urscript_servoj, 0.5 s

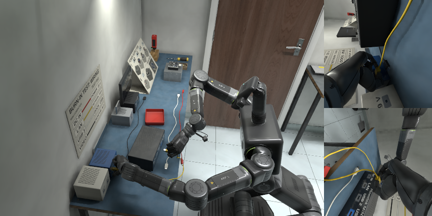R joints 122 15 -102 115 46 -53 22, 501 102 105, 72 -5 -69, 7 100 0, 4, tips 18 33 107, 18 58 109, 6 45 62, -10 43 56, -22 42 51. L joints 100 36 -93 55 130 -41 -109, 765 209 36, 71 -3 -70, 5 100 1, 7, tips 19 -31 106, 19 -62 108, 6 -45 62, -10 -44 55, -22 -42 51. Torso joints 152. Base. Camera 416 1004 1112, 11 -78 -62, -99 -15 2
servoj([2.1287, 0.2591, -1.7889, 2.0117, 0.8077, -0.9201, 0.3860]) # right
rq_move(245) # right
set_thumb([0.018, 0.033, 0.107]) # right
set_index([0.018, 0.058, 0.109]) # right
set_middle([0.006, 0.045, 0.062]) # right
set_ring([-0.010, 0.043, 0.056]) # right
set_little([-0.022, 0.042, 0.051]) # right
servoj([1.7504, 0.6281, -1.6205, 0.9685, 2.2624, -0.7090, -1.9027]) # left
rq_move(236) # left
set_thumb([0.019, -0.031, 0.106]) # left
set_index([0.019, -0.062, 0.108]) # left
set_middle([0.006, -0.045, 0.062]) # left
set_ring([-0.010, -0.044, 0.055]) # left
set_little([-0.022, -0.042, 0.051]) # left
set_torso([0.152])
set_base([0.000, 0.000, 0.0000])

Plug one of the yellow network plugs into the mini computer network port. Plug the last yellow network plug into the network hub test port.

servoj([2.1291, 0.2597, -1.7885, 2.0133, 0.8073, -0.9210, 0.3870]) # right
rq_move(255) # right
set_thumb([0.019, 0.045, 0.101]) # right
set_index([0.020, 0.046, 0.102]) # right
set_middle([0.006, 0.045, 0.061]) # right
set_ring([-0.011, 0.043, 0.055]) # right
set_little([-0.022, 0.042, 0.050]) # right
servoj([1.7700, 0.6791, -1.6382, 1.0664, 2.2318, -0.6812, -1.8451]) # left
rq_move(225) # left
set_thumb([0.018, -0.028, 0.106]) # left
set_index([0.017, -0.066, 0.107]) # left
set_middle([0.006, -0.044, 0.072]) # left
set_ring([-0.010, -0.041, 0.062]) # left
set_little([-0.022, -0.040, 0.057]) # left
